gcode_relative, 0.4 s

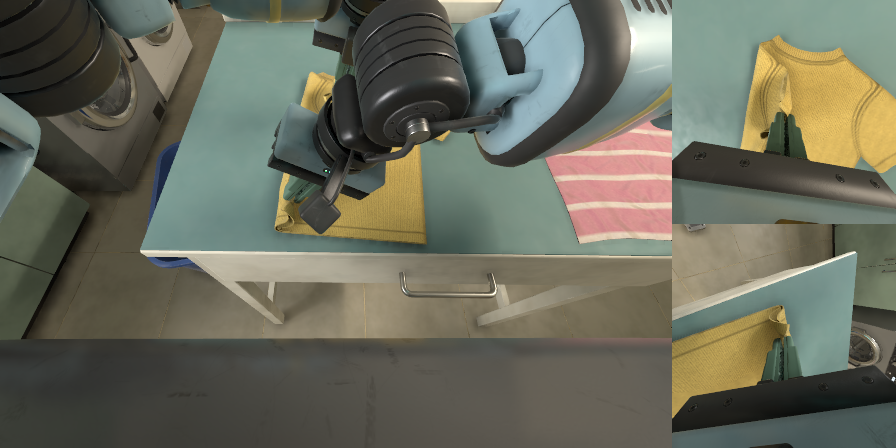R 431 53 838, 15 49 -86, 4 86 50, 3. L 624 -12 857, 19 20 -96, -7 -97 -22, 3. Base. Head 0 62. Camera 224 0 1136, 47 0 -88, 0 -100 0

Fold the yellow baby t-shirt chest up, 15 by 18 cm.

T1 G91 G1 X0.1 Y-5.3 Z-5.1 A2.8 B-0.9 C0.4 S0.0
T2 G91 G1 X-2.0 Y-13.5 Z-15.4 A0.8 B-0.7 C0.5 S0.0
